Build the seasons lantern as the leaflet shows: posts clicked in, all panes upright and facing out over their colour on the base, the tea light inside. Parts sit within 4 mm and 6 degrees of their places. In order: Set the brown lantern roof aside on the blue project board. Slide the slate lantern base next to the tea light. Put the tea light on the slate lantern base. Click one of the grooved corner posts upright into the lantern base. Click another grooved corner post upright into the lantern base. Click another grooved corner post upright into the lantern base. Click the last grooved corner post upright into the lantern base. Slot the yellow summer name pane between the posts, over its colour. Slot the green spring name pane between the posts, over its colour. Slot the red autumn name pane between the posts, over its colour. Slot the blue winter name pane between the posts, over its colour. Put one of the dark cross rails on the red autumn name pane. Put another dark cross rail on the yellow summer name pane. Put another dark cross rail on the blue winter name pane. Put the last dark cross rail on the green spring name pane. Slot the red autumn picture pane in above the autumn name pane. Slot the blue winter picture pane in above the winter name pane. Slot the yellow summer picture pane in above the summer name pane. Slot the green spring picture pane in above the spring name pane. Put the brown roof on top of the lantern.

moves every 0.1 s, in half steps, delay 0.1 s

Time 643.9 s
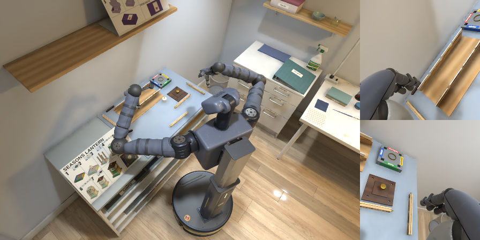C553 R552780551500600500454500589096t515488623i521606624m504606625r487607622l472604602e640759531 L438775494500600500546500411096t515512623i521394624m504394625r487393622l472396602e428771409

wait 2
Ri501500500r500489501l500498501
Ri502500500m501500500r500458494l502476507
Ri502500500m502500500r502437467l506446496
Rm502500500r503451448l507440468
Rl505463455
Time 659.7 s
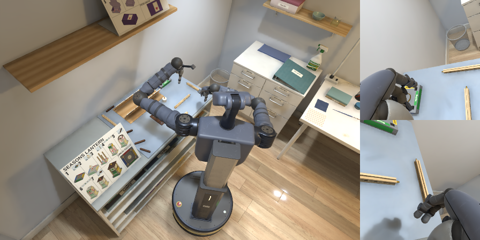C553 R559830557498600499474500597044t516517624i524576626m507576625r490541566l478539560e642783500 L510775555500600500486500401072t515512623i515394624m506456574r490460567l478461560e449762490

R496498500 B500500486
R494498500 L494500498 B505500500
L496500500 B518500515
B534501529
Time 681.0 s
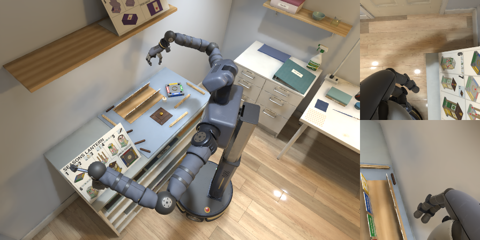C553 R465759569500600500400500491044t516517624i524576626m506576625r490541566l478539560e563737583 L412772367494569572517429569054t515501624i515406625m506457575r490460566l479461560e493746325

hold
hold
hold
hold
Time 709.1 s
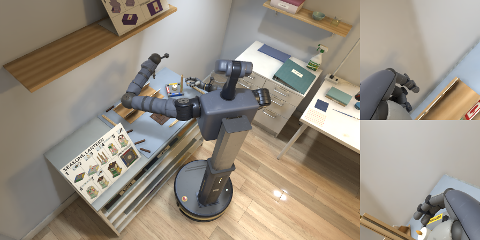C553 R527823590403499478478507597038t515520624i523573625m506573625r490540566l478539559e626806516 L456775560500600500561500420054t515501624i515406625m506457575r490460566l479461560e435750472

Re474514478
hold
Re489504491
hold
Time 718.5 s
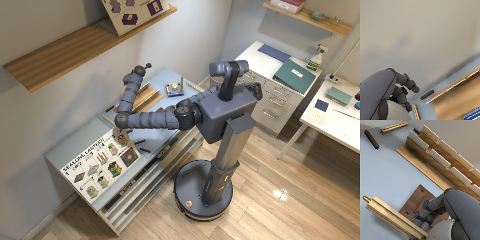C553 R492830506494599490415500553011t515532625i523558625m506558626r490543556l478542551e584790539 L430775526500600500579500439054t515501624i515406625m506457575r490460566l479461560e432750436

R502428606465524526500e574482543
R503428610467524529500e571484535
R504430608467524529500
R501434610468526531500
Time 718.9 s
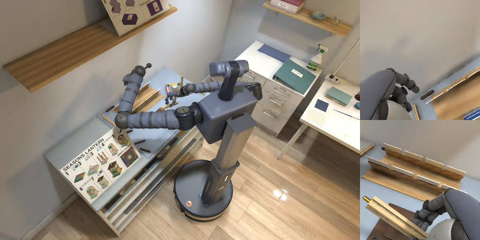C553 R491815527471591469426499567011t515532625i523558625m506558626r490543556l478542551e599787548 L430775527500600500579500439054t515501624i515406625m506457575r490460566l479461560e432750435

R501438610470526535500
R503442612469526537500
R502444614471526538500e542498503
R502448614473526540500e533502500
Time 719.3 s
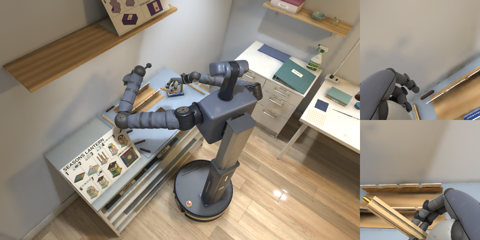C553 R491801551444571458440499580011t515532625i523558625m506558626r490543556l478542551e611786550 L430775527500600500579500439054t515501624i515406625m506457575r490460566l479461560e432750435

R502452614474528542500e521508494
R502460616476528545500
R500464616480528547500
R498474617482528548500
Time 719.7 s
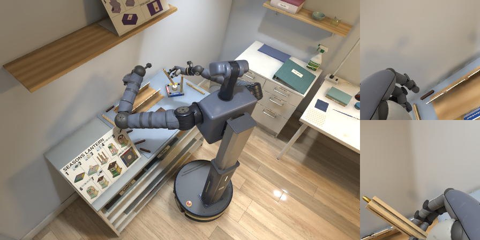C553 R490791573420546460455499589011t515532625i523558625m506558626r490543556l478542551e616787549 L430775527500600500579500439054t515501624i515406625m506457575r490460566l479461560e432750435

R497484613484528548500
R496506591487524538500
R494526568491518529500
R497548550494514521500e485440542
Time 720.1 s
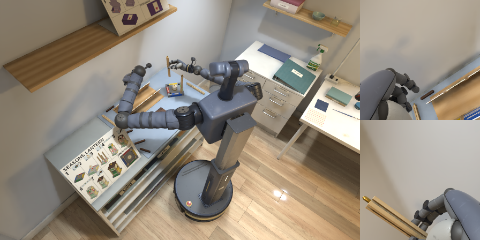C553 R489787598404510475474499597011t515532625i523558625m506558626r490543556l478542551e612788548 L430775527500600500579500439054t515501624i515406625m506457575r490460566l479461560e432750435

R505578539498512514500e473458526
R501604516501504508500e457490503
R499608506
R498592500
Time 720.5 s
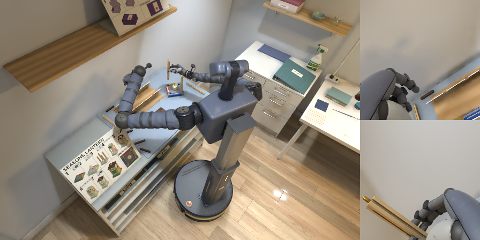C553 R489805605402500480480498598011t515532625i523558625m506558626r490543556l478542551e606780554 L430775527500600500579500439054t515501624i515406625m506457575r490460566l479461560e432750435

R500564498
R500536498
R502514498
hold
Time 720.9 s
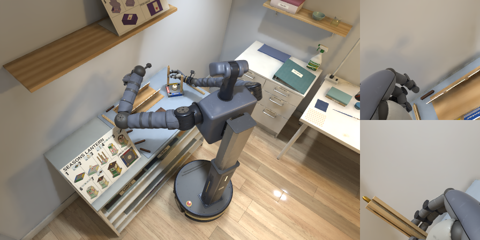C553 R489817604402500480480498598011t515532625i523558625m506558626r490543556l478542551e598783551 L430775527500600500579500439054t515501624i515406625m506457575r490460566l479461560e432750436

R500500500
hold
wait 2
R500502502501498496500
R502504502501494494500
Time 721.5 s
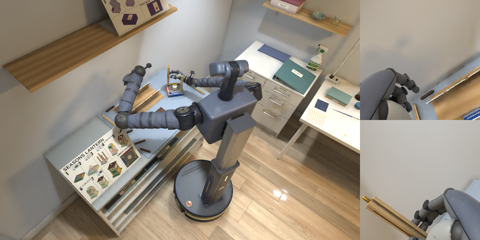C553 R489817604402500480480498598011t515532625i523558625m506558626r490543556l478542551e598783550 L430775527500600500579500439054t515501624i515406625m506457575r490460566l479461560e432750436

R502508502
R500514500500498498500
R498514498
R500514500
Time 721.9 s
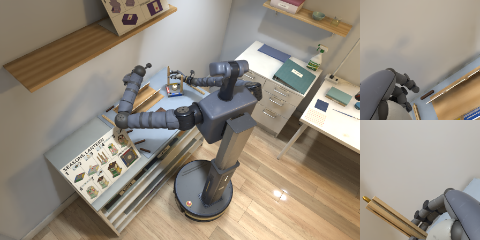C553 R489818605403503478478499597011t515532625i523558625m506558626r490543556l478542551e596782551 L430775527500600500579500439054t515501624i515406625m506457575r490460566l479461560e432750436

R500512500
R500510500
hold
hold
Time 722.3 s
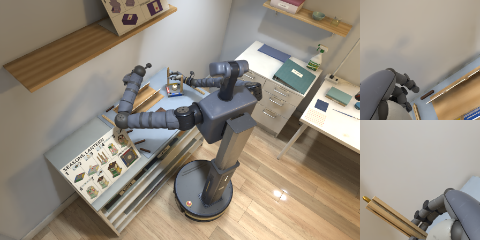C553 R489821605403503478477499597011t515532625i523558625m506558626r490543556l478542551e594782550 L430775527500600500579500439054t515501624i515406625m506457575r490460566l479461560e432750436

hold
hold
R502504500t501516495i499494498m500493497r500500501
R502510500t503528488i498487495m499487493r500500502l501500501
R500518500t505541478i497480491m499480489r500500501
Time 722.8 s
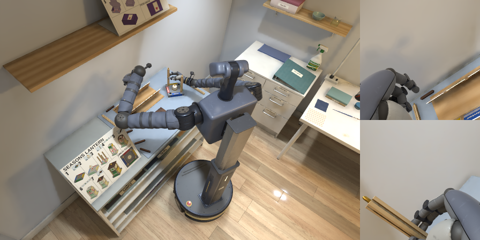C553 R489822605403503478477499597011t515533625i523558625m506558626r490543556l478542551e593783549 L430775527500600500579500439054t515501624i515406625m506457575r490460566l479461560e432750436

R500520500t505541478i496479491
R500520498m500479489r500500499l500500499
R502520500m500480489
R502520500i491479490
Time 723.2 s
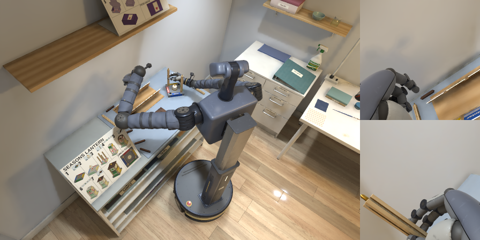C553 R489824604403502477477498597009t519533624i529557625m505557625r490543557l478542551e590784547 L430774526500600500579500439054t515501624i515406625m506457575r490460566l479461560e432750436

hold
hold
hold
R500510498t499536481i502480491m500481489
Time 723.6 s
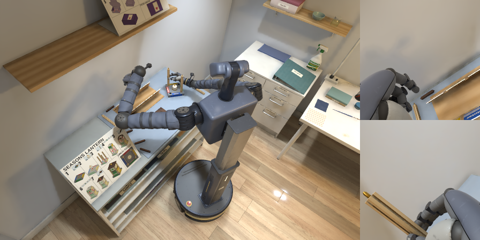C553 R489824605403502478478497597008t519535624i518559625m505558626r490543556l478542551e588784547 L430775526500600500579500439054t515501624i515406625m506457575r490460566l479461560e432750436

R501502496t496529487i503484494m500484492r500501499
R502496498t494521491i502488496m501488494
R502488500t493517494i499491497m502491495
R502486502t493514495i499493497m500493496
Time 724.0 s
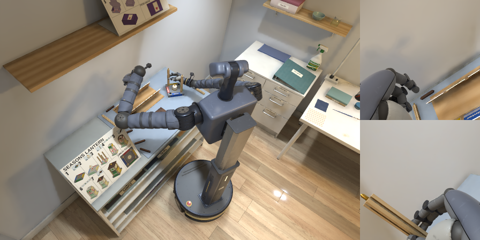C553 R489824604403503478478499597010t518533624i524558625m506558626r490543556l478542551e591784548 L430775527500600500579500439054t515501624i515406625m506457575r490460566l479461560e432750436

Rt493512496i499495498m500494497
Rt495511497i499496499m499495499
R500500500t496510497i499497499m500496498
Rt498513496i499495498m499494497r500500501l500500501
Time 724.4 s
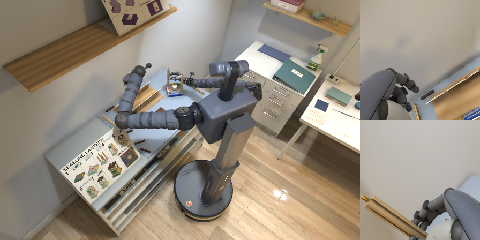C553 R489822605403503478478499597011t515532624i523558625m506558626r490543556l478542551e593783549 L430775526500600500579500439054t515501624i515406625m506457575r490460566l479461560e432750436

Rt500526490i498488496m499488494r500499502
Rt503539481i497481492m498481490
Rt504541478i497480491m499479489r499500500
Ri497480491m497480489
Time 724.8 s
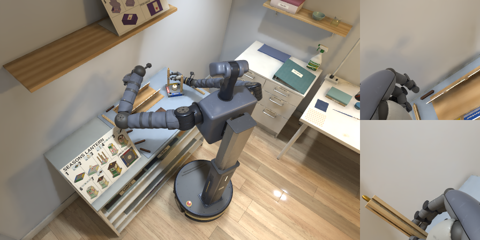C553 R489822605403503478477499597009t515533624i524557625m509557625r490542557l478542552e593783549 L430775527500600500579500439054t515501624i515406625m506457575r490460566l479461560e432750436

Rt503541478r500501499l500500499
hold
R502504502t504543477i490483492
R502512502
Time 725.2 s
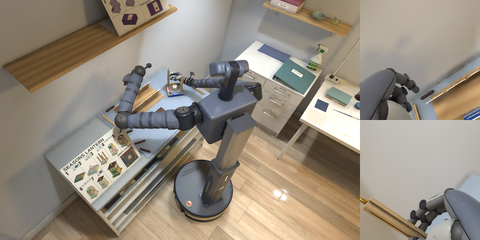C553 R489823604403503477477499597009t515532625i529555625m507556625r490543556l478542551e593783549 L430775526500600500579500439054t515501624i515406625m506457575r490460566l479461560e432750436

R500522500
R500528498i496480491
R502532498
R500536498
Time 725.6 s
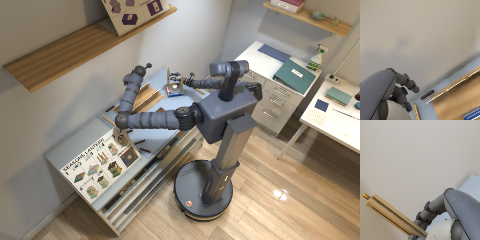C553 R489824605403502478478498597009t517534624i518558625m507558626r490543556l478542551e589784547 L430774526500600500579500439054t515501624i515406625m506457575r490460566l479461560e432750436

Rt504540478i502479490m498479488
hold
hold
hold
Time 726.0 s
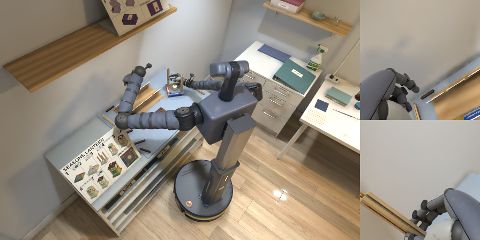C553 R489826605403502477477498597009t524533624i528557625m507557625r490543556l478542551e585785545 L430775526500600500579500439054t515501624i515406625m506457575r490460566l479461560e432750435

R502510498t495539480i491482491m498482490r500500499
R502500498t494532486i492485494m499486493
R502494500t493524491i495488495m498489495
R502490500t493518494i499491497m498491496
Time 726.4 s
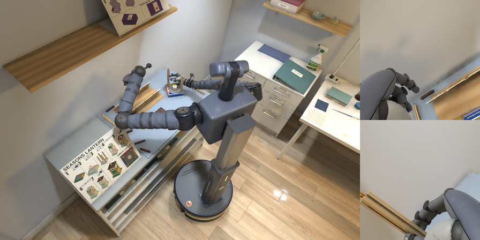C553 R489826604403503478477498597009t523533624i523558625m508557626r490543556l478542551e588784546 L430775526500600500579500439054t515501624i515406625m506457575r490460566l479461560e432750435

R502490500t493515495i498492497m499493496
Rt494513496i499494498m500494497
Rt495512496i500495498m499495497
Rt497510497m499495498
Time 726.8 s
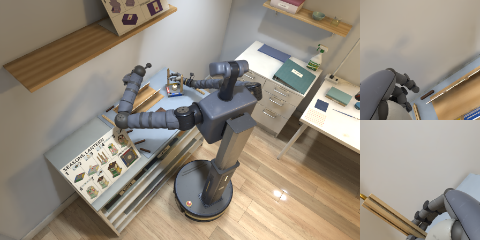C553 R489825604403503478477499597011t519532625i523558625m507558626r490543556l478542551e591784548 L430775527500600500579500439054t515501624i515406625m506457575r490460566l479461560e432750436

R502498500t498508498i500496499m500496498
Rt500503500i499499500m500499500
R504498501t501500500i499501500m500501500
Rt500498500i499502500m500502500
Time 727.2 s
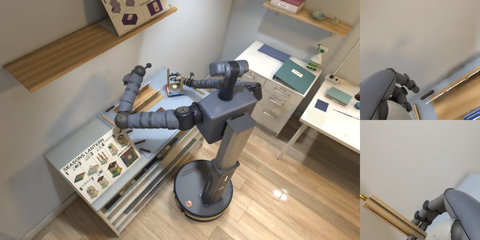C553 R489824605403503478477499597012t518531625i523559626m507559626r490543556l478542551e591784548 L430775527500600500579500439054t515501624i515406625m506457575r490460566l479461560e432750436

R506500501t500497500i500503500m500503500
R512500502t500496500i500504500m500504500
R518500503t499490500i501512500m500513500r500498504l501499504
R530494505t498492499m500512499l500499503
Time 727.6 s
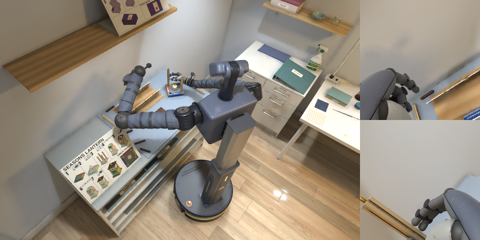C553 R491824605403503478478499597021t518527625i523563626m507563626r490543556l478542551e593784548 L430775527500600500579500439054t515501624i515406625m506457575r490460566l479461560e432750436

R539484509t497495499m500508499r500498507l501498506e553486521
R537466508r500500504l500500503e561478525
R530452505i500501500r500500504l500500503
R516452503l500500502
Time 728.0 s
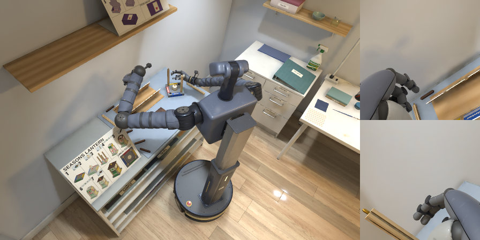C553 R498819607403503478478499597037t516520624i523572626m507573625r490541563l478540557e603781552 L430775527500600500579500439054t515501624i515406625m506457575r490460566l479461560e432750436

R506462501r500500502
R500478500
Rr500499501l501500501
Rr500499501
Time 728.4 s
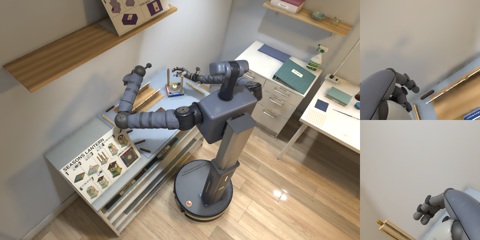C553 R499813607403503478478499597038t515520624i523573626m507573625r490541565l478540558e610778555 L430775527500600500579500439054t515501624i515406625m506457575r490460566l479461560e432750435

hold
Rl500499501
hold
R498500498
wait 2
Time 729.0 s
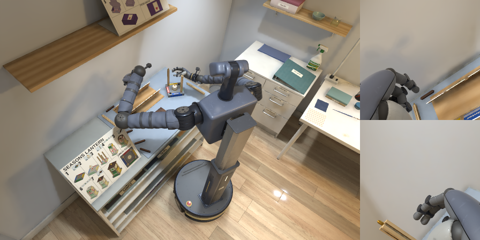C553 R499813607403503478477499597038t515520624i523573626m507573625r490540566l479539560e610778555 L430775527500600500579500439054t515501624i515406625m506457575r490460566l479461560e432750435

hold
R502496500 L500496500
R500484500e502482500 L500484500e500484500
R500468500e500466500 L500468500e500468500
R500452498e502456500 L500454498e500456500
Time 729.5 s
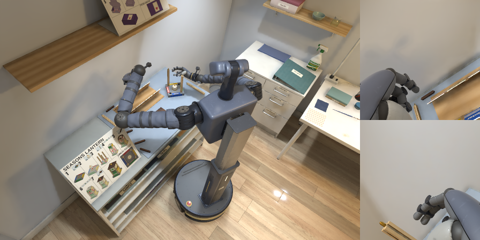C553 R499810607403503478478499597038t515520624i523573626m507573625r490540566l479539560e610777555 L430772527500600500579500439054t515501624i515406625m506457575r490460566l479461560e432749436

R502446498e508454501 L502446498e500454502
R502452500e504456501 L502450498e500456502
R500458500e500458500 L500458500e500460500
R498460500e500458500 L500460502e500460500
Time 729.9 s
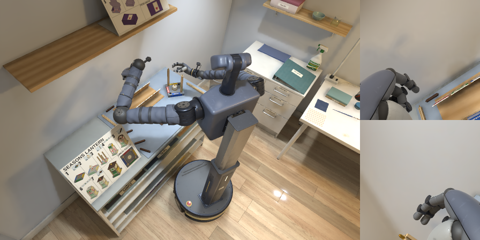C553 R499800607403503478478499597038t515520624i523573626m507573625r490540566l479539560e611768555 L430762526500600500579500439054t515501624i515406625m506457575r490460566l479461560e432739436

R498462500e500460500 L500462500e500460500
R500466500e498462500 L500466500e500462500
R502474498e492466497 L500474500e501466496
hold
